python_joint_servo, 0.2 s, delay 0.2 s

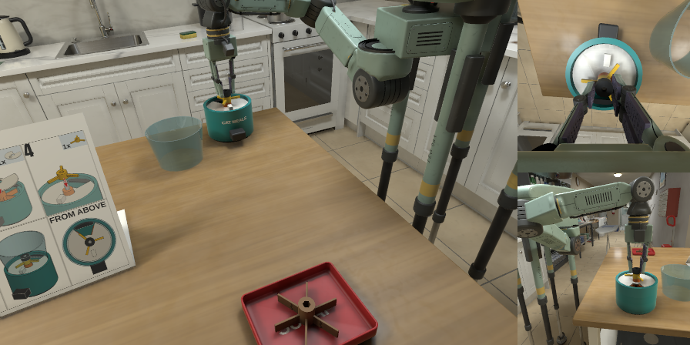R joints 74 114 -73 105 -62 99 -78, 650 -115 148, 0 0 -100, 91 41 0, 27. Torso joints 597. Base. Camera 536 840 481, 3 -83 -56, -100 1 -7
arm.servo_j([1.288, 1.990, -1.273, 1.826, -1.082, 1.726, -1.354])
arm.gripper.move(0.027)
torso.move(0.597)
base.move(0.000, 0.000, 0.000)

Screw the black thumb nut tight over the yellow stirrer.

arm.servo_j([1.291, 2.002, -1.285, 1.830, -1.075, 1.712, -0.438])
arm.gripper.move(0.017)
torso.move(0.598)
